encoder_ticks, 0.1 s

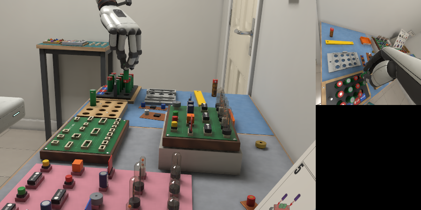R joints -31 5 108 -62 75 71, 569 155 124, 0 -1 -100, 71 -70 1, 8, tips 22 51 176, 33 81 177, 8 82 178, -14 60 80, -31 59 73. Torso joints 366. Base. Camera 769 -942 338, -8 95 -31, 100 9 4
1700,2102,3272,1343,2904,2861,8,22,51,176,33,81,177,8,82,178,-14,60,80,-31,59,73,366,0,0,2048

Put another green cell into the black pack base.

1702,2105,3291,1346,2876,2888,0,22,60,173,33,78,176,8,75,175,-15,60,79,-30,59,73,366,0,0,2048
